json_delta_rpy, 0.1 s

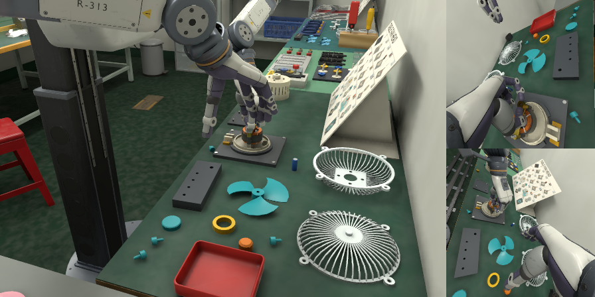R 458 -259 193, 0 -1 -100, 49 87 0, 96, tips 15 -12 123, 21 106 124, 4 106 125, -13 107 122, -28 104 102. L 431 -31 70, 2 3 -100, -69 72 0, 1, tips 11 -34 107, 25 -57 108, 7 -44 74, -10 -41 65, -21 -39 59. Base. Camera 628 -820 459, -28 83 -48, 95 32 0

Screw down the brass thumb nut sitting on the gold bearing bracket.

{"left": {"grip": 0.00, "thumb": {"thumb_x": -2.9, "thumb_y": 5.7, "thumb_z": 2.2}, "index": {"index_x": 4.2, "index_y": -4.6, "index_z": 1.7}}}
